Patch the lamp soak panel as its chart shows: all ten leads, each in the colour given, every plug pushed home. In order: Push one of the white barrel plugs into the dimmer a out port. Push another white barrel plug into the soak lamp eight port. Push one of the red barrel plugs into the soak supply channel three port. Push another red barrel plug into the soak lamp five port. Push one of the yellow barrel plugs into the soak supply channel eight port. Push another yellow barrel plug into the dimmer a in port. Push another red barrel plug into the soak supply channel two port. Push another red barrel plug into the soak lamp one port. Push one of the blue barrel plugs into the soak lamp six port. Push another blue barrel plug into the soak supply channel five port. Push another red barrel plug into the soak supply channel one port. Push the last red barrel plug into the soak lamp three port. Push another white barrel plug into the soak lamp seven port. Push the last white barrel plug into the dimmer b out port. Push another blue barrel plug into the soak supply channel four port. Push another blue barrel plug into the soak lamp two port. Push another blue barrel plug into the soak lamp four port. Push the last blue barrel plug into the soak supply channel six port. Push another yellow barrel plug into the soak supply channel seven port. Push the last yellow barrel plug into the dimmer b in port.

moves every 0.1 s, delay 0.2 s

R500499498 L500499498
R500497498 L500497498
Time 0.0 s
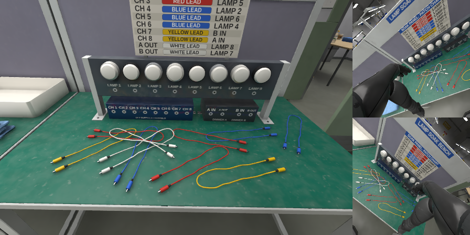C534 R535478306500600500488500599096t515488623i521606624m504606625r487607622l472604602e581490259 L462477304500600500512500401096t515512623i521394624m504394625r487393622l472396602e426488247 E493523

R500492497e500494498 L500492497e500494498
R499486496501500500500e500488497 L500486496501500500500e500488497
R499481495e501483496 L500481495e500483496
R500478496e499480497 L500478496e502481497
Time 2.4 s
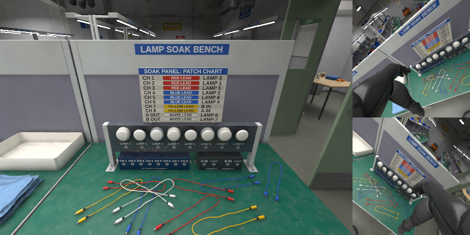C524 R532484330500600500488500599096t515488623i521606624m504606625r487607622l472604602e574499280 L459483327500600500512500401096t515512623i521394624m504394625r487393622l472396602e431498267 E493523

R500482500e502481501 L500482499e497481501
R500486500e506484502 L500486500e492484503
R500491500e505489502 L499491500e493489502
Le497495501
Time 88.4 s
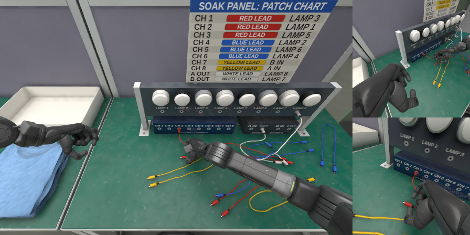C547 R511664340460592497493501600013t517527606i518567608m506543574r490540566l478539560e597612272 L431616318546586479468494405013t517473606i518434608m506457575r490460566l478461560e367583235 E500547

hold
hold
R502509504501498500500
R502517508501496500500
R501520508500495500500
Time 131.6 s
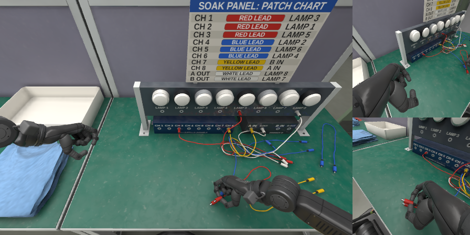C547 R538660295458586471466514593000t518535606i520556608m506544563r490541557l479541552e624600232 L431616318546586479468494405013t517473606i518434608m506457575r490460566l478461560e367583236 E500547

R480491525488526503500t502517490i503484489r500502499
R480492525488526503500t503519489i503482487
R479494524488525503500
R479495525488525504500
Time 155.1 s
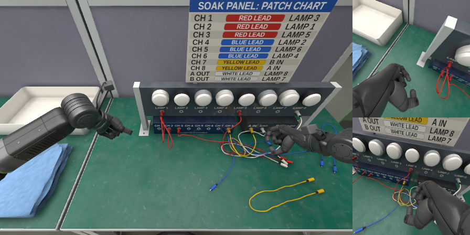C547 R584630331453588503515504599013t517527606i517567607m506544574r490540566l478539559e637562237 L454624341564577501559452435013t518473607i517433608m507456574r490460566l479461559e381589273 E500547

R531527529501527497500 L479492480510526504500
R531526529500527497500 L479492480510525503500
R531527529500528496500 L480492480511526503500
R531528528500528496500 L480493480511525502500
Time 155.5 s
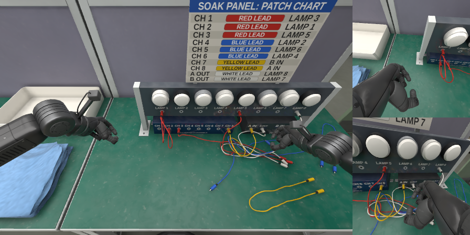C547 R597641343460589520550503587013t517527606i517567607m506544574r490540566l478539559e633579239 L445621333556582489534466412013t518473607i517433608m507456574r490460566l479461559e371580262 E500547

R529531527499526497500e473541522 L480493480511525500500
R523533522499521498500e474533522 L480493480510526499500
R516533516500515498500e477527518 L481492480510526499500
R509530509500509498500 L482493482510524498500
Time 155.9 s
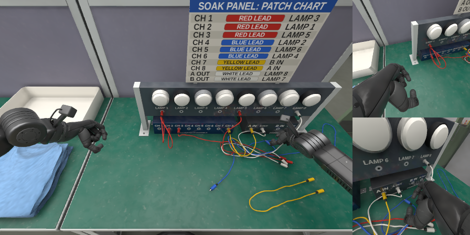C547 R610653355473591532578501563013t517527606i517567607m506544574r490540566l478539559e623598246 L437619324550585484501481402013t518473607i517433608m507456574r490460566l479461559e364569248 E500547

R504524504 L484494484509520497500
R502513502500502499500 L490496491505512498500
R501504500500501500500 L497498496502505499500
hold
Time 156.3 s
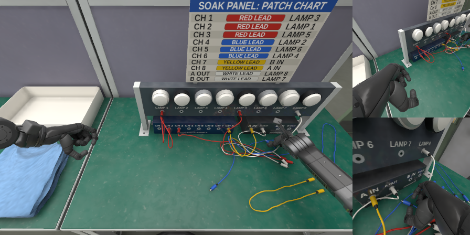C547 R614665358478591534584500554013t517527606i517567607m506544574r490540566l478539559e616606251 L430616317546586480471494405013t518473607i517433608m507456574r490460566l479461559e362558239 E500547

R500500500
hold
hold
R500499501
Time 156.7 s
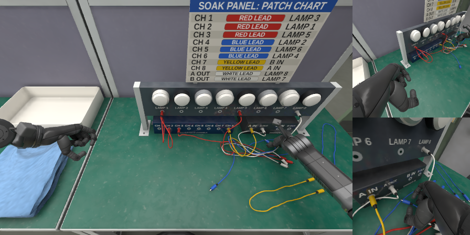C547 R614665358478591534584500554013t517527606i517567607m506544574r490540566l478539559e616607251 L430616317546586480469494405013t518473607i517433608m507456574r490460566l479461559e362557238 E500547

R501500501 L501499500
hold
hold
hold
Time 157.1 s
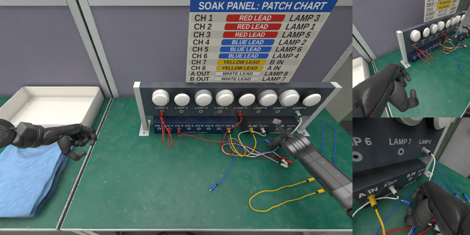C547 R614665359478591534584500554013t517527606i517567607m506544574r490540566l478539559e615607252 L430616317546586480469494405013t518473607i517433608m507456574r490460566l479461559e362557238 E500547

R502507504500497500500r499500500
R504514507500494500500 L500500500
R504516507500494500500
R503514505500496500500
R502511503500497500500
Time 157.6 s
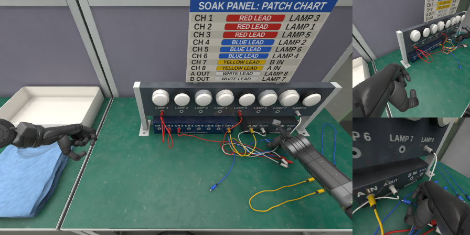C547 R615668360477591533582500557013t518528606i517567607m506544574r490540566l478539559e615607253 L430616317546586480469494405013t518473607i517433608m507456574r490460566l479461559e362557238 E500547

R501509501
R500506500r501499500
Rm499500500
hold
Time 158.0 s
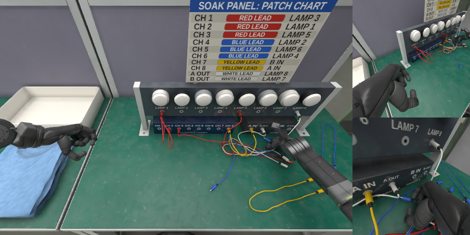C547 R616672361475591532579500561013t517528606i517567607m506544574r489540566l478539559e613608255 L430616317546586480469494405013t518473607i517433608m507456574r490460566l479461559e362557238 E500547

hold
hold
Rr500501500
R500498500i500499500
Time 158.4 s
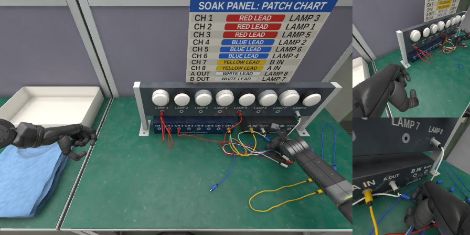C547 R616673361475591532579500561013t517528606i517567607m506544574r490539566l478539559e613608255 L430616317546586480469494405013t518473607i517433608m507456574r490460566l479461559e362557238 E500547

R500489500m501500500
R500479499
R498470499501501500500r499500500
R497467497500503500500e511488495
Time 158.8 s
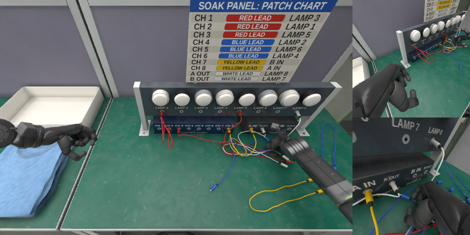C547 R616672361475591532579500561012t517528606i517567608m506544574r490540566l478539559e613608255 L430616317546586480469494405013t518473607i517433608m507456574r490460566l479461559e362557238 E500547

R495470496500504500500e509490496
R494477496500504500500e506494497
R495488497
R499495499500501500500
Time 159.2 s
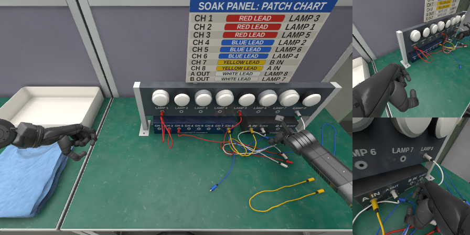C547 R615660360477591533582500558012t517528606i517566608m506544574r490540566l478539559e618604253 L430616317546586480469494405013t518473607i517433608m507456574r490460566l479461559e362557238 E500547

hold
Rm499500500
R499498500
R494491495500495501500
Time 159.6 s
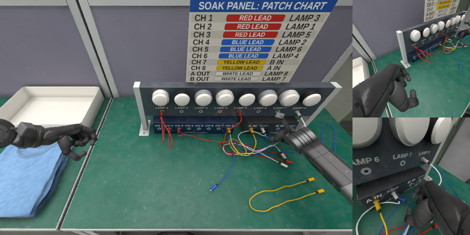C547 R613657360478591534583500556012t517528606i517566608m506544574r490540566l478539559e618603252 L430616317546586480469494405013t518473607i517433608m507456574r490460566l479461559e362557238 E500547

R489482489500490501500r501501500
R482472482501484501500r501500500
R476466476501479502500m501500500
R472463472500475503500
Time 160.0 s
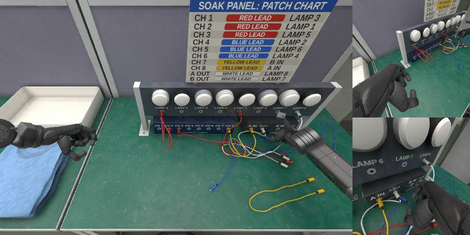C547 R611654358475591532579500561012t517528606i518566608m506543574r490540566l478539559e621601249 L430616317546586480469494405013t518473607i517433608m507456574r490460566l479461559e362557238 E500547

R469464470500473503500
R467468469500472503500
R466472469499472503500
R467476469499471503500
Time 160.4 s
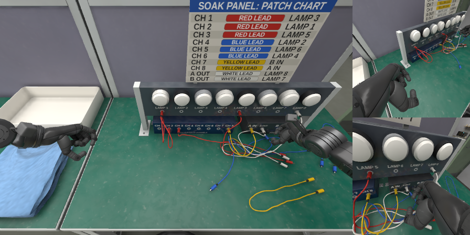C547 R600639347463590523555501583012t517528606i517566608m507543574r491540566l478539559e631585242 L430616317546586480469494405013t518473607i517433608m507456574r490460566l479461559e362557238 E500547

R467479469499471503500
R467477469499471504500
R467475470499472504500
R469475472499474503500
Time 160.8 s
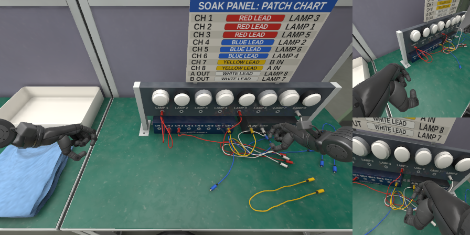C547 R586630333455589506519503598012t517528606i517566608m507543574r491540566l478539559e636566238 L430616317546586480469494405013t518473607i517433608m507456574r490460566l479461559e362557238 E500547

R472477475498477502500
R477480480498481502500
R484485486499486502500
R492492492499492501500
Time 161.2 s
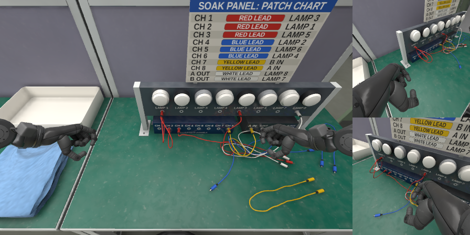C547 R573620321453587487483505598012t517528606i517566608m507543574r491540566l478539559e637557237 L430616317546586480469494405013t518473607i517433608m507456574r490460566l479461559e362557238 E500547

hold
hold
R500499501
R501500502500501500500
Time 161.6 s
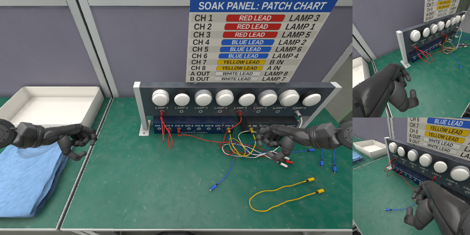C547 R569616316454586480470506595012t518528606i517566608m507543574r491540566l478539559e637557237 L430616317546586480469494405013t518473607i517433608m507456574r490460566l479461559e362557238 E500547

R507505508501506500500
R514511515501512499500
R521518523501518499500
R526523528501523499500
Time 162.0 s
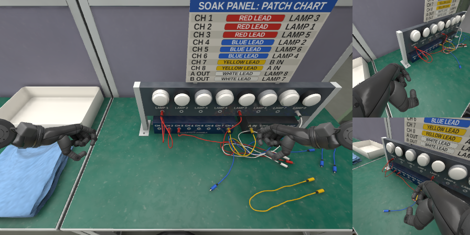C547 R570617319453587483475505597012t518528606i517566608m507543574r491540566l478539559e637557237 L430616317546586480469494405013t518473607i517433608m507456574r490460566l479461559e362557238 E500547

R530525532501526498500
R531526534501528497500
R532527535501528497500
R531527534501528497500
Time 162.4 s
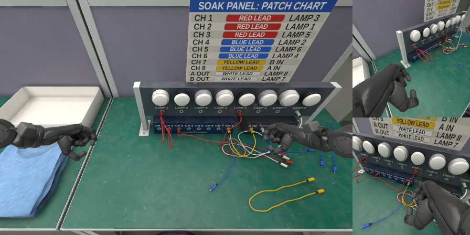C547 R581627331452588499507505600012t518528606i517566608m507543574r491540566l478539559e637563238 L430616317546586480469494405013t518473607i517433608m507456574r490460566l479461559e362557238 E500547

R532526535501529497500
R531526535501529497500
R532526535500529497500
R532527535500529497500
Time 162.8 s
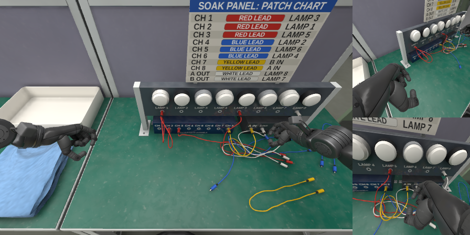C547 R594638345458589518545503589012t518528606i517566608m507543574r491540566l478539559e633580241 L430616317546586480469494405013t518473607i517433608m507456574r490460566l479461559e362557238 E500547

R531528536500529496500
R530530534500528496500e468535532
R524532528499523497500
R518534521499517498500
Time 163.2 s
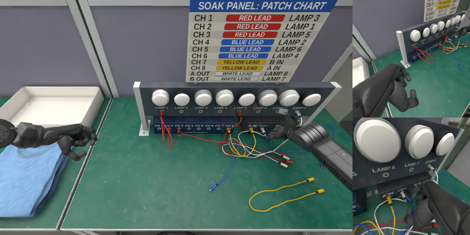C547 R608649360471590532576501565012t518528606i517566608m507543574r491540566l478539559e622598250 L430616317546586480469494405013t518473607i517433608m507456574r490460566l479461559e362557238 E500547

R509531511500510499500
R505524505500505499500
R502514501
hold
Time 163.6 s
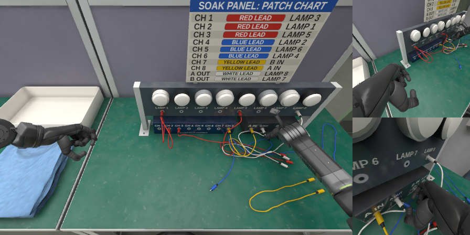C547 R614662367480591536588501548012t518528606i517566608m507543574r491540566l478539559e612607259 L430616317546586480469494405013t518473607i517433608m507456574r490460566l479461559e362557238 E500547

hold
hold
R501506501501496500500
R502513502501491500500
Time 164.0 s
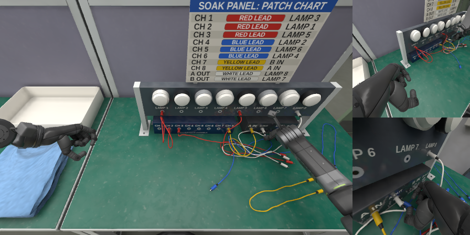C547 R615665368481591536588500547012t518528606i517566608m507543574r491540566l478539559e610609261 L430616317546586480469494405013t518473607i517433608m507456574r490460566l479461559e362557238 E500547

R502515501500491500500
R501512501500494500500
R500509500
R500507500500499500500l501500500
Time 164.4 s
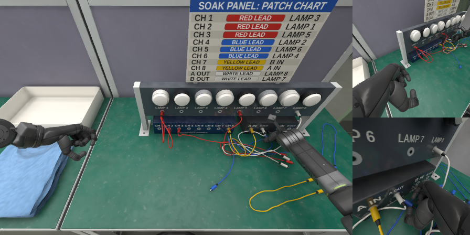C547 R615670368477591534583500556012t518528606i517566608m507543574r491540566l478539559e610609261 L430616317546586480469494405013t518473607i517433608m507456574r490460566l479461559e362557238 E500547

R500504500
hold
hold
hold
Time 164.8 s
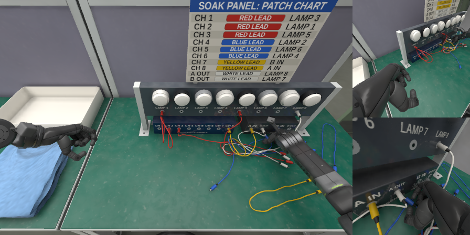C547 R615672368477591533582500557012t518528606i517566608m507543574r491540566l479539559e609609261 L430616317546586480469494405013t518473607i517433608m507456574r490460566l479461559e362557238 E500547

hold
hold
hold
hold
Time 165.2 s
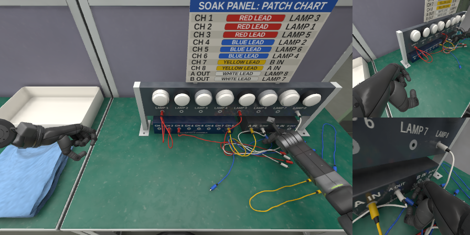C547 R615672368477591533582500557012t518528606i517566608m507543574r491540566l479539559e609609261 L430616317546586480469494405013t518473607i517433608m507456574r490460566l479461559e362557238 E500547

hold
Rl500501501
hold
hold
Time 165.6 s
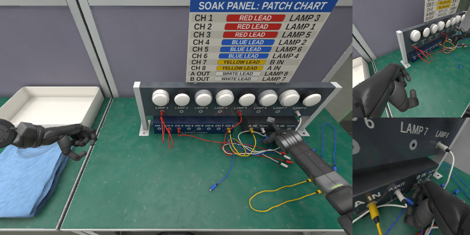C547 R615672368477591533582500557012t518528606i517566608m507543574r491540566l479539559e609609261 L430616317546586480469494405013t518473607i517433608m507456574r490460566l479461559e362557238 E500547

hold
hold
Rl499499499
hold
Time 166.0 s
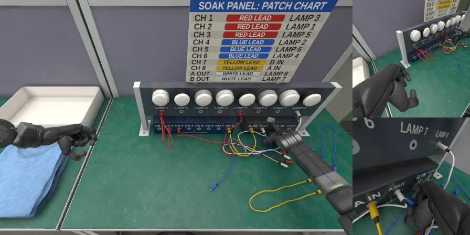C547 R615672368477591533582500557012t518528606i517566607m507543574r491540566l479540560e609609261 L430616317546586480469494405013t518473607i517433608m507456574r490460566l479461559e362557238 E500547

hold
hold
Rl501500500
hold
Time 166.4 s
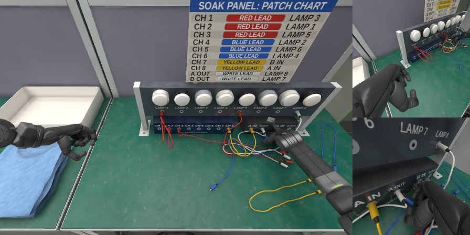C547 R615672368477591533582500557012t518528606i517566608m507543574r491540566l478539560e609609261 L430616317546586480469494405013t518473607i517433608m507456574r490460566l479461559e362557238 E500547

hold
hold
hold
hold
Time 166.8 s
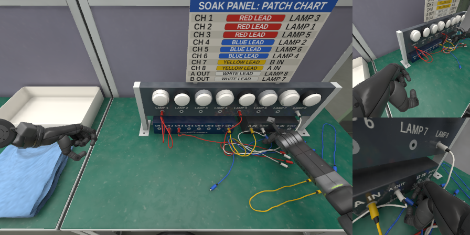C547 R615672368477591533582500557012t518528606i517566608m507543574r491540566l479539560e609609261 L430616317546586480469494405013t518473607i517433608m507456574r490460566l479461559e362557238 E500547

hold
hold
hold
hold
